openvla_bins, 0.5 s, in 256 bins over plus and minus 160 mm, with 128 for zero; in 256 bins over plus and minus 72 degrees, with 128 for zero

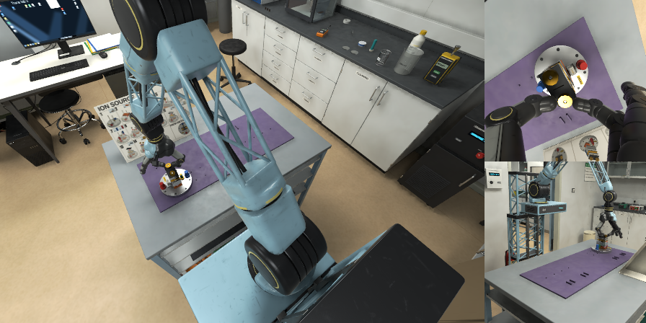R -328 19 977, 0 60 80, -100 1 -1, 25, tips 0 -26 157, 30 106 170, 0 22 160, -30 106 170. Base. Camera 913, 0 -61 -80

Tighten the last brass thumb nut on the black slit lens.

128 130 127 128 65 45 47 128 128 128 128 140 119 128 128 128 128 140 119 128 128 128
